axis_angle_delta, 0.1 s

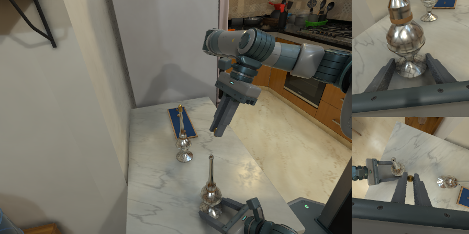R 572 -190 299, 43 1 -90, 5 -100 1, 16. L 620 -129 17, 29 -84 -46, -95 -32 0, 78. Base. Camera 823 232 667, -24 -81 -54, -94 34 -9

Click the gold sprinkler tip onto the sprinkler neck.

right position: 2.2 4.3 1.1; rotation: 0.07 -0.05 1.00 6.2; gripper: 0.0
left position: 0.0 0.0 0.0; rotation: -0.73 -0.61 -0.31 0.1; gripper: 6.8
base: 0.0 0.0 0.0
